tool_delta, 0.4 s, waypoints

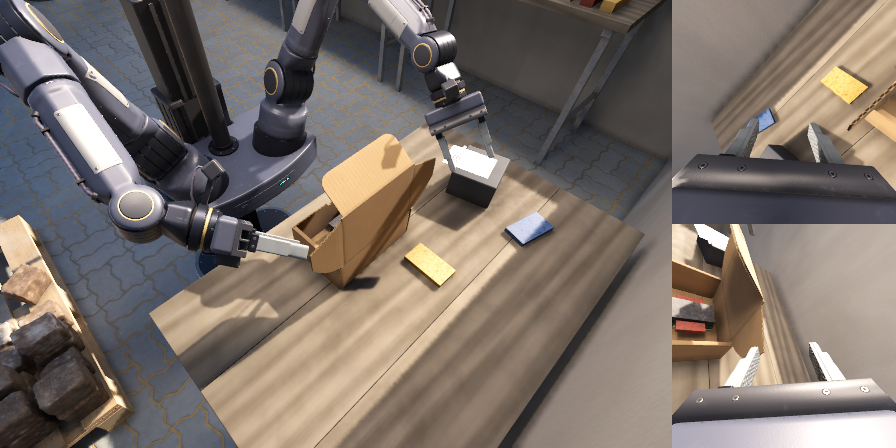R -70 474 324, 93 36 -1, 27 -72 -63, 66. L 271 524 579, 38 71 -60, -88 48 1, 66. Base. Camera 706, -1 79 62, 100 1 0

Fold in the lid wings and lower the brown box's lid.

R450510511495456534500 L500500500 B500500500
